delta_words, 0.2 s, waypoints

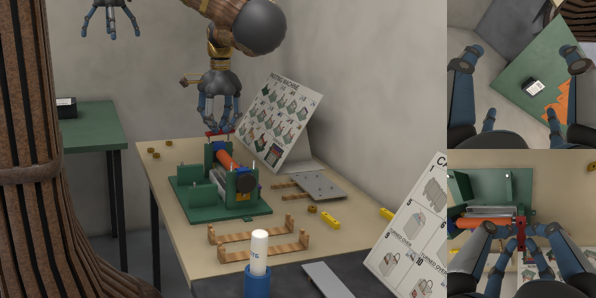R -4 425 1327, 0 100 1, 46 -1 89, 24, tips 0 -22 177, 21 2 176, 2 22 176, -23 -2 177. L -468 222 1949, 0 100 0, 31 0 -95, 195, tips 0 110 179, 110 0 179, 0 -110 179, -110 0 179. Base. Camera 605, 1 35 94, 100 -2 0

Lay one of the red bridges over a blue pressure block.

R left 1 down 6 tipnear 1 cw 1 tipleft 4 close 14t500502499i496498498m498496498r504503498 L right 0 tipaway 0 B500500500
